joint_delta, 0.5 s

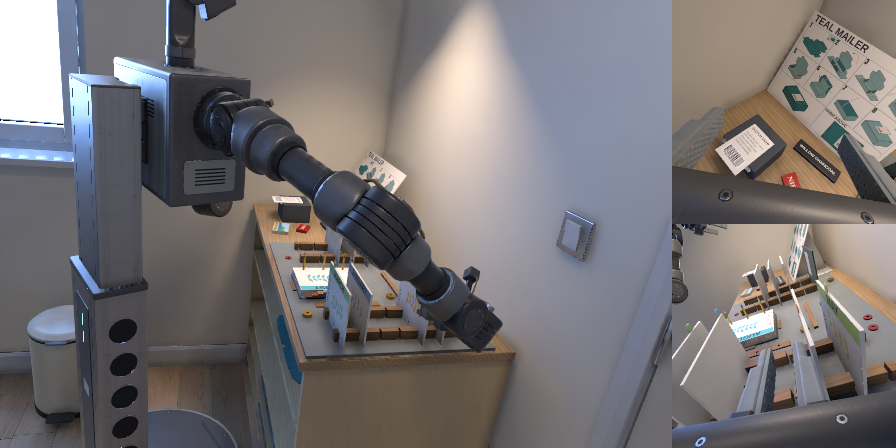R joints 9 80 -49 76 3 70 -121, 418 -513 160, 42 88 -21, 89 -44 -9, 18. L joints 26 -3 19 131 -31 -95 21, 585 342 320, 85 20 -49, 24 -97 2, 110. Torso joints 803. Base. Camera -417 -1123 652, 62 71 -33, 77 -62 12

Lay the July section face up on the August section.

R733465319470318426330500 L500499500501500500499500 B500500500
